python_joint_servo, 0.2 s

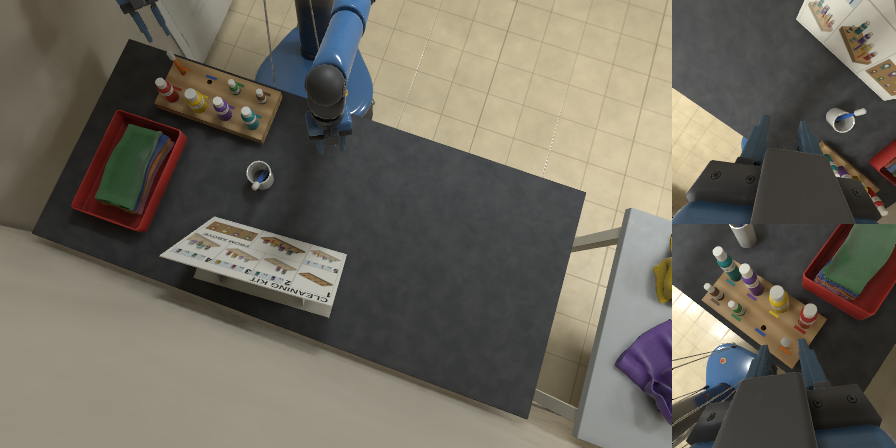R joints 46 -11 122 35 -102 -70, 378 -343 203, 48 32 -82, 56 -83 0, 40. L joints -4 36 79 -4 -106 22, 660 188 277, 15 5 -99, 32 -95 0, 41. Torso joints 805. Base. Camera 1008 255 1188, -17 -3 -98, -15 99 0
right.servo_j([0.802, -0.195, 2.138, 0.610, -1.774, -1.216])
right.gripper.move(0.040)
left.servo_j([-0.073, 0.631, 1.375, -0.067, -1.857, 0.376])
left.gripper.move(0.041)
torso.move(0.805)
base.move(0.000, 0.000, 0.000)

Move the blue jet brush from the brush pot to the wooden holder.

right.servo_j([0.802, -0.195, 2.136, 0.610, -1.773, -1.217])
left.servo_j([-0.073, 0.631, 1.374, -0.067, -1.856, 0.376])
base.move(0.000, 0.000, -0.001)
